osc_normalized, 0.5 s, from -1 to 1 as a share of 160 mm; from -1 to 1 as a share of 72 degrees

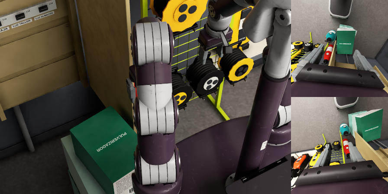R 389 -192 1208, 9 0 -100, 1 100 0, 56. L 357 60 1206, 4 -2 -100, 2 100 -2, 94. Camera -488 491 2363, 56 -28 -78, -47 -88 -2

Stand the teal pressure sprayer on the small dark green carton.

[0.893, -0.191, 0.325, -0.007, -0.510, -0.068, -0.19, 0.525, -0.496, -0.442, -0.074, -0.193, -0.153, -1.00]
